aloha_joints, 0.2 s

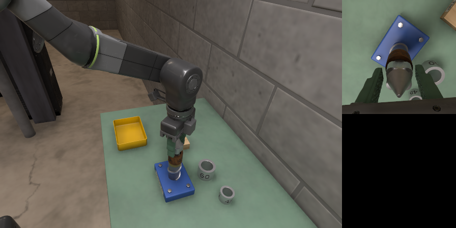R joints -11 43 73 0 65 72, 623 44 171, 0 0 -100, 87 49 0, 48. Torso joints 485. Camera 388 -299 600, 42 68 -60, 87 -49 5
[-0.195, 0.748, 1.266, -0.003, 1.129, 1.260, 0.44, 0.485]

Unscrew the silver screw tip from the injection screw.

[-0.194, 0.747, 1.266, -0.001, 1.131, 1.730, 0.08, 0.485]
